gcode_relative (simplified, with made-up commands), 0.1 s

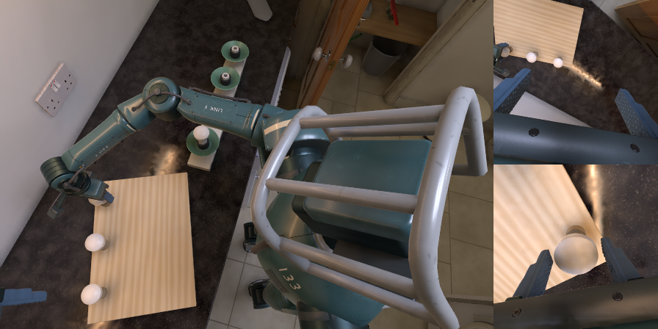R 592 -229 70, 0 -1 -100, 96 -29 0, 64. L 447 102 546, 0 0 -100, 0 100 0, 110. Base. Camera 227 49 903, -11 -38 -92, -99 12 7

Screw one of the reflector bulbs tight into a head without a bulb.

T1 G91 G1 X0.0 Y-0.2 Z-0.5 A0.2 B-0.1 C0.3 S63.9
